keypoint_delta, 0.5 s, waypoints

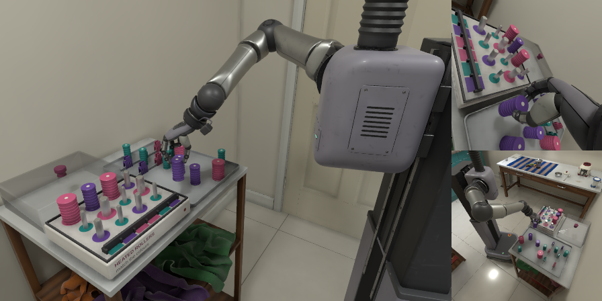R -134 389 721, 0 100 0, -100 0 6, 27, tips 13 20 104, 20 59 105, 5 59 105, -8 34 49. Base. Camera 521, 0 45 89, 100 -1 0

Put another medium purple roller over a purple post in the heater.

R372459488486499500516499498t501516496i499491498m500491497r500501498 B500500500
